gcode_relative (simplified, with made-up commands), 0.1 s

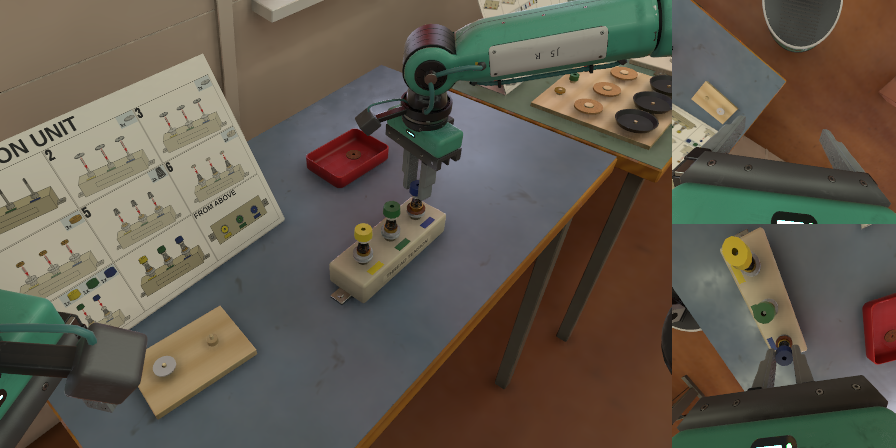R 373 -609 107, 1 0 -100, 76 -65 1, 24. L 537 -39 306, 0 0 -100, 0 100 0, 110. Base. Camera 326 33 636, 20 -70 -69, -97 -24 -3

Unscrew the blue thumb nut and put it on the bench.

T1 G91 G1 X-0.3 Y0.2 Z0.0 A0.0 B0.1 C12.0 S14.7
